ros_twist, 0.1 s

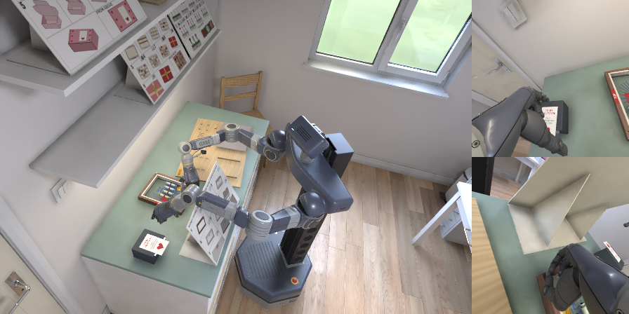R 512 -241 33, -1 4 -100, -18 98 4, 1, tips 18 34 106, 19 55 108, 7 44 64, -10 42 58, -22 41 52. L 693 40 201, 1 -14 -99, -100 8 -2, 64, tips 15 7 125, 15 -101 125, 6 -44 74, -9 -40 66, -21 -40 60. Base. Camera 694 877 1422, -24 -67 -70, -96 25 9

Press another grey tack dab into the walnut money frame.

right_twist: {linear: {x: 0.000, y: 0.002, z: -0.029}, angular: {x: 0.00, y: 0.00, z: 0.00}}
right_gripper: {position: 0.000}
right_thumb: {thumb_x: 0.000, thumb_y: 0.000, thumb_z: 0.000}
right_index: {index_x: 0.000, index_y: 0.000, index_z: 0.000}
right_middle: {middle_x: 0.000, middle_y: 0.000, middle_z: 0.000}
right_ring: {ring_x: 0.000, ring_y: 0.000, ring_z: 0.000}
right_little: {little_x: 0.000, little_y: 0.000, little_z: 0.000}
left_twist: {linear: {x: 0.000, y: 0.000, z: 0.000}, angular: {x: 0.00, y: 0.00, z: 0.00}}
left_gripper: {position: 0.064}
left_thumb: {thumb_x: 0.000, thumb_y: 0.000, thumb_z: 0.000}
left_index: {index_x: 0.000, index_y: 0.000, index_z: 0.000}
left_middle: {middle_x: 0.000, middle_y: 0.000, middle_z: 0.000}
left_ring: {ring_x: 0.000, ring_y: 0.000, ring_z: 0.000}
left_little: {little_x: 0.000, little_y: 0.000, little_z: 0.000}
cmd_vel: {linear: {x: 0.000, y: 0.000}, angular: {z: 0.00}}
